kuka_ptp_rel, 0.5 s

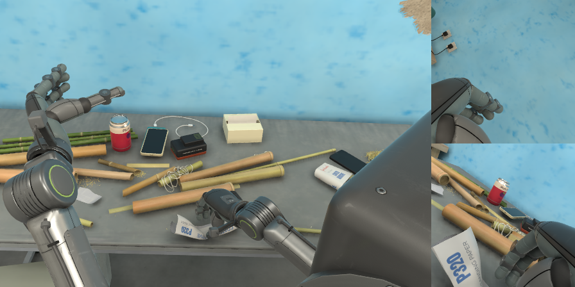R joints 0 -7 97 -23 -43 27, 614 -238 828, 34 0 -94, 89 -34 31, 38, tips 18 26 149, 25 81 149, 5 82 149, -15 81 145, -33 84 130. L joints 26 -5 109 43 -46 63, 703 3 1291, 24 -96 15, -97 -24 0, 114, tips 18 13 147, 25 -124 148, 5 -124 149, -15 -125 145, -33 -123 122. Torso joints 893. Camera 75 338 1641, 55 -61 -57, -71 -70 5

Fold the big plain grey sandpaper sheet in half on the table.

R: PTP_REL {A1 6.62, A2 3.30, A3 4.41, A4 6.19, A5 -24.86, A6 2.69}
R: GRIP(37.4)
R: SET_thumb({thumb_x 0.4, thumb_y 8.0, thumb_z -0.5})
R: SET_index({index_x 0.0, index_y 0.9, index_z 0.0})
R: SET_middle({middle_x 0.0, middle_y 0.9, middle_z 0.0})
R: SET_ring({ring_x 0.0, ring_y 2.1, ring_z 0.0})
L: PTP_REL {A1 -0.07, A2 -0.03, A3 0.12, A4 -0.02, A5 -0.05, A6 -0.01}
